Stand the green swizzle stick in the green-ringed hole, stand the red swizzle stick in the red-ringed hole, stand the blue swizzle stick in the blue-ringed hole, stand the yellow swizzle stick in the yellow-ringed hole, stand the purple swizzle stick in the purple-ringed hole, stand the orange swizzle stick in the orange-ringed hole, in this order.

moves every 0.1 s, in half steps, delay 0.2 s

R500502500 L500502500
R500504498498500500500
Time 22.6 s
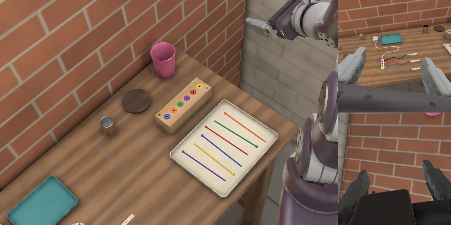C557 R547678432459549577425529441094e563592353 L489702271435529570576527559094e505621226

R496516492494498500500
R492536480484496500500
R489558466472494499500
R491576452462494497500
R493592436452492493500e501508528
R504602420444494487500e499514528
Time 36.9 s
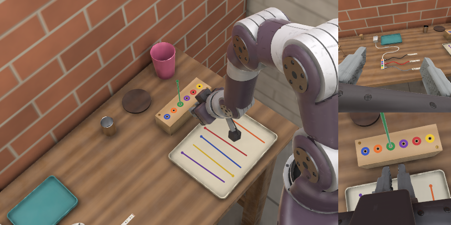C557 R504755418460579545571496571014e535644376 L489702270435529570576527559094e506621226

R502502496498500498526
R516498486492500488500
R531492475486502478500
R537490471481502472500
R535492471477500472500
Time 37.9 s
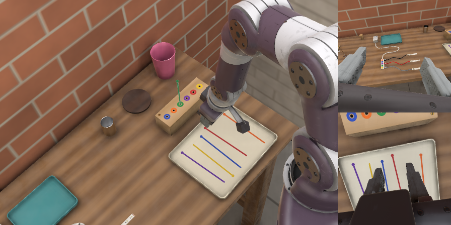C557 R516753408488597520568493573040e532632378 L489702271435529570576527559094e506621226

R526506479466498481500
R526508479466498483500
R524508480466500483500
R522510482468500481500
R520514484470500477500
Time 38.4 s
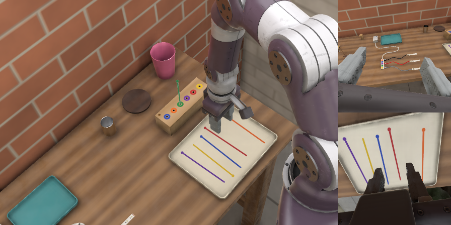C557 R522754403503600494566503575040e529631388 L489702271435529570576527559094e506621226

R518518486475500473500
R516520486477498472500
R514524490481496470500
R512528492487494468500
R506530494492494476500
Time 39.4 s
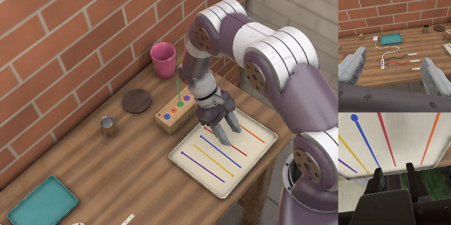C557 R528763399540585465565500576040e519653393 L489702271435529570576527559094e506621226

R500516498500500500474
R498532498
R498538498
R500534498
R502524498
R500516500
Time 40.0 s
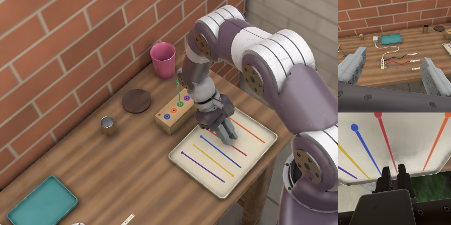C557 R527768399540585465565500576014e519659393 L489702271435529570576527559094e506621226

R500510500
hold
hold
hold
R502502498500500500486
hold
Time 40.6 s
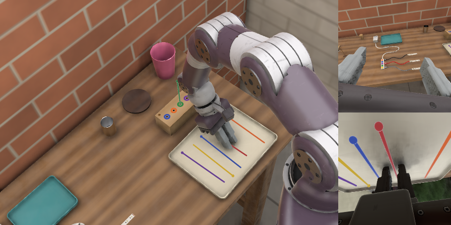C557 R527772398540585465565500576014e519662393 L489702271435529570576527559094e506621226

hold
hold
R500502500
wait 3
R500482500502502504500
R498460504504502510500
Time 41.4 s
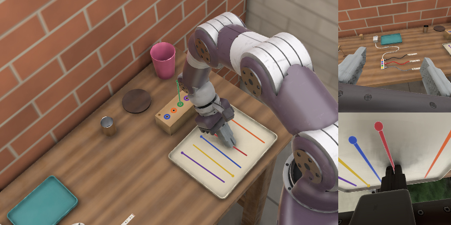C557 R527772398540585465565500576002e519662393 L489702271435529570576527559094e506621226

R498450508510504520500
R498452510513506528500
R496458512517504530500
R494462516521502530500
R492466518525502529500
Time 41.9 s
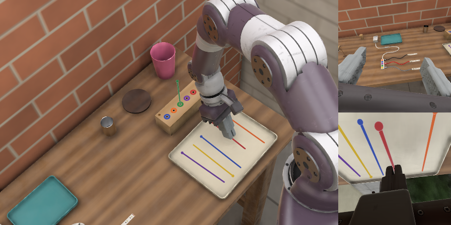C557 R526761401522594474567505574002e525644393 L489702271435529570576527559094e506621226

R492470518528500525500
R490472520532500521500
R488474522534500519500
R486478524534502519500
R488482524534502517500e506476488 Le504498500
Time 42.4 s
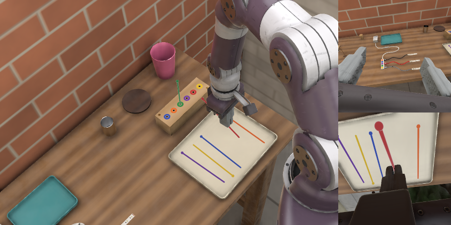C557 R524752406500600500566500575002e531630389 L489702271435529570576527559094e506621226

R485482526534504517500e504484490
R483484526536504519500e504490488
R481486526534504521500e508500490
R481488526532504523500e508508496
R481490528530504525500e510516504
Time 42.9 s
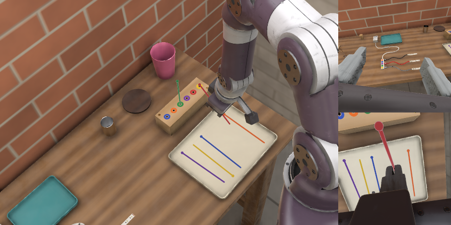C557 R520748412487595528569489571002e532626386 L489702271435529570576527559094e506621226

R481492528527502527500
R479496528525500531500
R477498530523498532500
R477500530521496532500
R475500532521492534500
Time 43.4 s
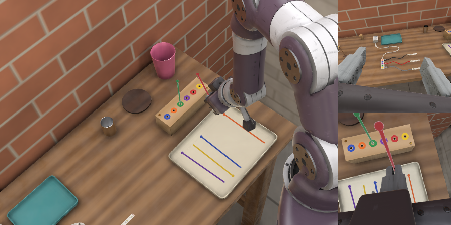C557 R514745421464578552574490567002e536633388 L489702271435529570576527559094e506620226

R473504533519490534500
R471508533515488532500
R473510529510490522500
R475510526506494512500
R486506516
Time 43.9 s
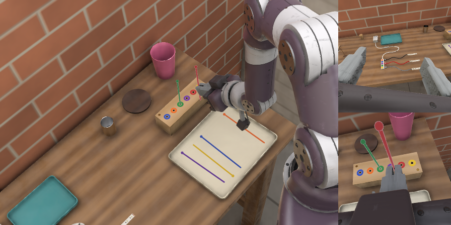C557 R506746429441556558570499572002e541646393 L489702271435529570576527559094e506620226

hold
hold
hold
hold
R500504504
R500504508
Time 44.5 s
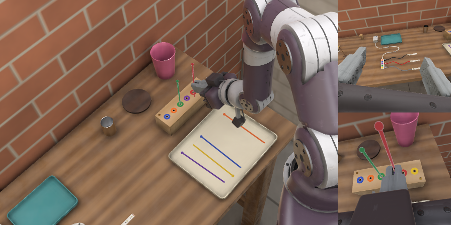C557 R505746431439555558569500572002e541648394 L489702271435529570576527559094e506620226

R500502510
R500502510
R500502512
R498502512
R498504510
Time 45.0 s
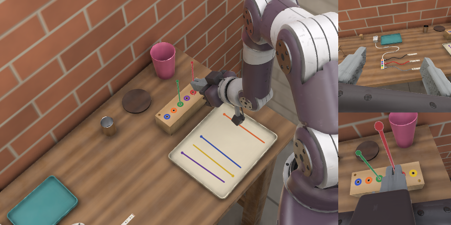C557 R504747433439555558569500572002e541648394 L489702271435529570576527559094e506620226

R500506508
R500506506
R500504506
R500504504
R502506502
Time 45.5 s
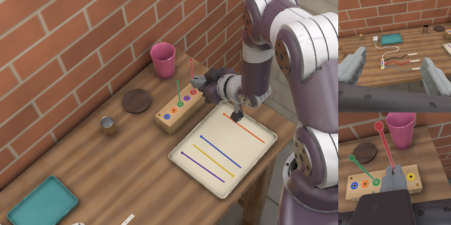C557 R504748436439555558569500572002e541649395 L489702271435529570576527559094e506620226

R500508500
R500510498
R500510498
R502512498
R502512500
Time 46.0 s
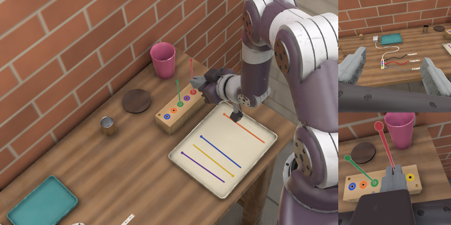C557 R504749437440555558569500572002e541651395 L489702271435529570576527559094e506620226

R500512498
R500512498
R500512498
R502512498
R502514498
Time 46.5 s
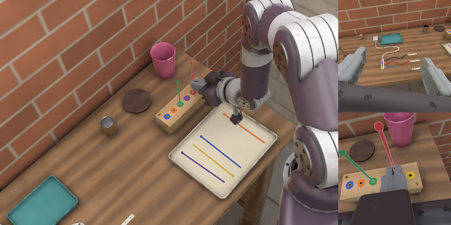C557 R504752437439555558569500572002e541654395 L489702271435529570576527559094e506620226

R502514498
R500512500
R500512498
R500512498
R502512498
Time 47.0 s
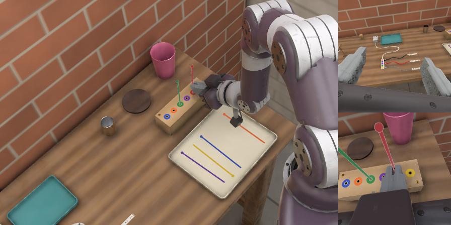C557 R504755437439555558569500572002e541657396 L489702271435529570576527559094e506620226

R502512498
R500512498
R500512500
hold
R502506498
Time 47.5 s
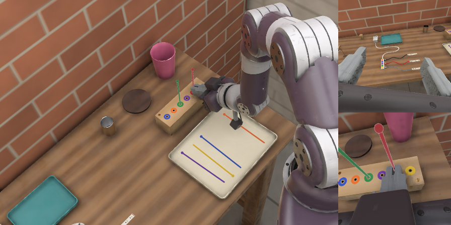C557 R504758437439555558569500572002e541660396 L489702271435529570576527559094e506620226

R502504498500500500500
R500502500
R500502500
hold
hold
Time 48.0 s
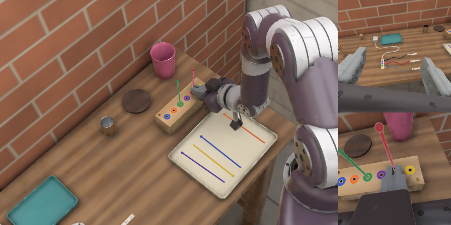C557 R504759437439554558569500572002e541660396 L489702271435529570576527559094e506621226

hold
hold
R500502498500500500514
R500502498500500500512
hold
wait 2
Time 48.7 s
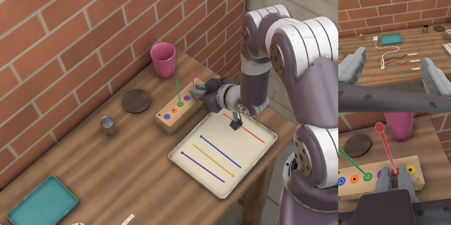C557 R504759437439554558569500572014e541660396 L489702271435529570576527559094e506620226

hold
R516492480
R533486463498502496500
R539484451492506486500
R535486449486510476526
R531488451483510470500
R525490452481510468500
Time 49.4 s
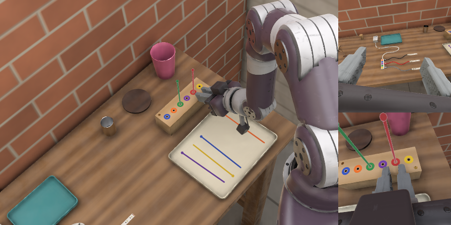C557 R510756429445561557571498570017e542652394 L489702271435529570576527559094e506620226

R521492454479508468500
R521494456477504468500
R519496458473502469500
R517498458471500471500
R515498458471500473500
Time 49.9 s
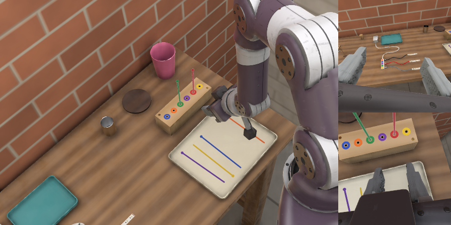C557 R517753417469583547574490567040e534636388 L489702271435529570576527559094e506621226

R513498460470498475500
R513500460466498477500
R511502462464498479500
R511504464464498481500
R509506466466498481500
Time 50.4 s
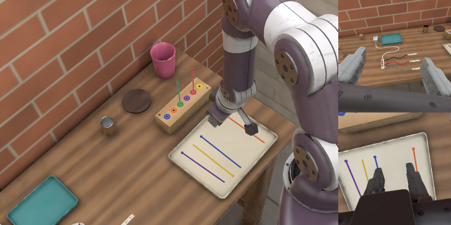C557 R520752407488597522571493570040e530629386 L489702271435529570576527559094e506620226

R509508466466500481500
R507510466464500481500
R507512468464502479500
R507514470466502477500
R505518472470500475500
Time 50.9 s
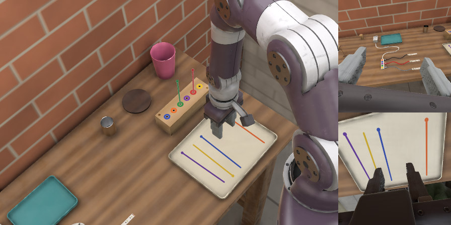C557 R522754398505599491570503571040e526632389 L489702271435529570576527559094e506620226

R503522474475500471500
R502526478479498470500
R502530482481498470500e458560513 Le502498500
R502530488486498478500
R502528492492498486500
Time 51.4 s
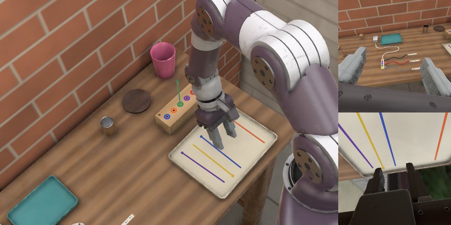C557 R523758392527591469571503570040e519642391 L489702271435529570576527559094e506620226

R502518494
R502508498
hold
hold
R500516500500500500474 Le512494502
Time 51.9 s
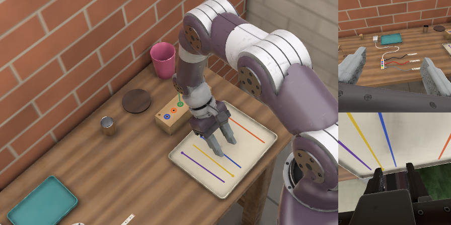C557 R523763390538585463570500571040e514651392 L489702271435529570576527559094e507620226

R500532498
R502536498
R500530500
R500524498
R500518498
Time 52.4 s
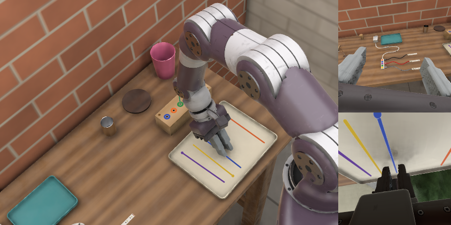C557 R523769390538585463570500571014e514658393 L489702271435529570576527559094e508620226

hold
R502506498
hold
hold
R502504498500500500486
